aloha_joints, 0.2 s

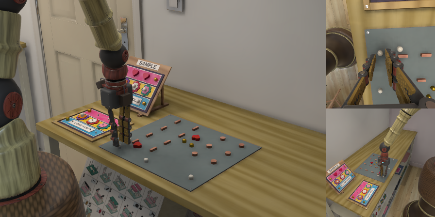R joints -47 19 37 97 0 27 111, 380 381 36, 0 0 -100, 89 45 1, 24. Torso joints 253. Base. Camera 83 -966 716, 29 87 -39, 95 -32 -3
[-0.827, 0.334, 0.641, 1.684, 0.000, 0.470, 1.935, 0.18, 0.253, 0.000, 0.000, 0.000]

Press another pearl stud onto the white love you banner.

[-0.827, 0.350, 0.651, 1.678, 0.001, 0.451, 1.934, 0.18, 0.253, 0.000, 0.000, 0.000]
